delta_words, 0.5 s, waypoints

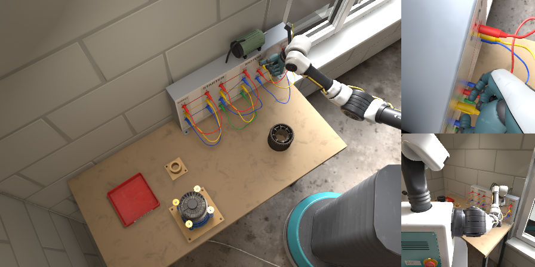R 201 1199 813, -86 52 0, 49 82 29, 12, tips 17 28 107, 17 66 108, 6 43 74, -10 41 64, -22 39 58. Base. Camera 1418, -4 92 39, 100 5 0

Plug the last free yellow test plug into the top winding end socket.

R right 41 up 21 near 21 tipaway 1 ccw 1 close 1t500501500i500501500m500500500r500500501l500500501 B500500500
